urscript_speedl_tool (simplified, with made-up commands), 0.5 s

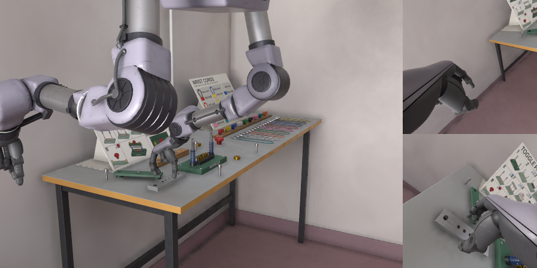R -124 454 1369, 5 100 7, -85 0 52, 56, tips 15 10 124, 24 81 126, 5 81 125, -11 40 66, -27 37 59. L -425 315 922, 10 99 10, 71 0 -70, 15, tips 15 -25 124, 22 -67 126, 5 -44 74, -11 -40 66, -27 -38 59. Base. Camera 496, 0 23 97, 100 0 0

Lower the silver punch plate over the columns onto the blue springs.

right: speedl(in_tool([0.006, 0.000, 0.035, 0.00, 0.00, 0.00]), a=5)
right: rq_move(121)
right: set_thumb([0.000, 0.005, 0.000])
right: set_index([-0.001, 0.000, -0.002])
right: set_middle([0.000, 0.000, 0.000])
right: set_ring([0.000, 0.000, 0.000])
right: set_little([0.000, 0.000, 0.000])
left: speedl(in_tool([0.000, 0.000, 0.000, 0.00, 0.00, 0.00]), a=5)
left: rq_move(215)
left: set_thumb([0.000, 0.000, 0.000])
left: set_index([0.000, 0.000, 0.000])
left: set_middle([0.000, 0.000, 0.000])
left: set_ring([0.000, 0.000, 0.000])
left: set_little([0.000, 0.000, 0.000])
set_base([0.000, 0.000, 0.000])
